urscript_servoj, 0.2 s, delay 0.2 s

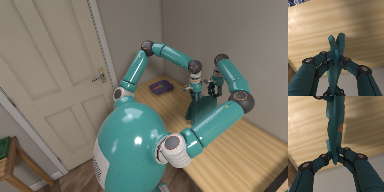R joints 129 42 -79 69 110 -99 -15, 557 -46 1042, -3 1 -100, 30 95 0, 3, tips 0 -14 145, 12 6 146, -12 6 146. L joints 157 45 -108 101 -52 70 146, 435 -7 1042, 9 -2 -100, 31 95 1, 2, tips 0 11 145, 12 -10 146, -12 -6 147. Torso joints 405. Base. Camera -166 -497 1654, 37 72 -59, 84 -53 -12
servoj([2.2585, 0.7304, -1.3865, 1.2051, 1.9141, -1.7265, -0.2679]) # right
rq_move(250) # right
set_thumb([0.000, -0.014, 0.145]) # right
set_index([0.012, 0.006, 0.146]) # right
set_middle([-0.012, 0.006, 0.146]) # right
servoj([2.7399, 0.7793, -1.8834, 1.7658, -0.9010, 1.2253, 2.5530]) # left
rq_move(251) # left
set_thumb([0.000, 0.011, 0.145]) # left
set_index([0.012, -0.010, 0.146]) # left
set_middle([-0.012, -0.006, 0.147]) # left
set_torso([0.405])
set_base([0.000, 0.000, 0.0000])

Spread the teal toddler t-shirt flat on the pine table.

rq_move(255) # right
set_thumb([0.000, 0.015, 0.128]) # right
set_index([0.012, -0.016, 0.134]) # right
set_middle([-0.012, -0.017, 0.134]) # right
servoj([2.7397, 0.7782, -1.8831, 1.7646, -0.9008, 1.2258, 2.5525]) # left
rq_move(255) # left
set_thumb([0.000, -0.017, 0.127]) # left
set_index([0.012, 0.013, 0.135]) # left
set_middle([-0.012, 0.019, 0.134]) # left
set_base([0.009, 0.053, 0.0018])
